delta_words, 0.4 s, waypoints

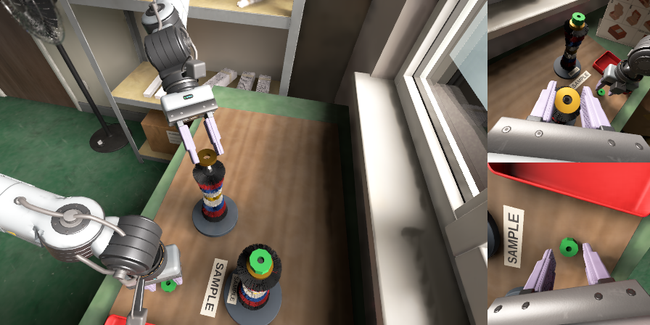R -156 560 133, 0 100 0, -97 0 -24, 45. L -65 349 311, 35 64 -68, -89 0 -46, 39. Base. Camera 615, 2 77 64, 100 -2 0

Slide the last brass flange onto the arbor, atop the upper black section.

R down 14 tipaway 0 L right 2 down 17 near 4 close 10 B500500500
